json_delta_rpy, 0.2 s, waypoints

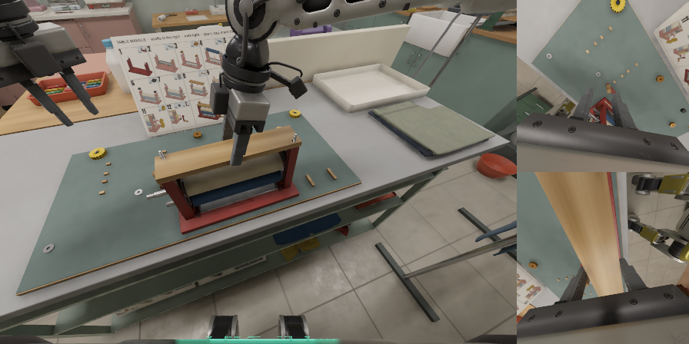R 384 51 1066, -9 25 -97, -94 -35 0, 57. L 420 330 1119, 0 0 -100, 82 -57 0, 34. Base. Head 0 50. Camera 117 0 1310, 64 0 -77, 0 -100 0

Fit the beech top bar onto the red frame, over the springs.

{"right": {"position": {"x": 0.0, "y": 0.0, "z": -0.9}, "rotation": {"roll": -0.2, "pitch": 0.2, "yaw": -0.3}, "grip": 0.66}, "left": {"position": {"x": -1.0, "y": 1.0, "z": -13.0}, "rotation": {"roll": -0.1, "pitch": 0.2, "yaw": -0.4}, "grip": 0.45}}
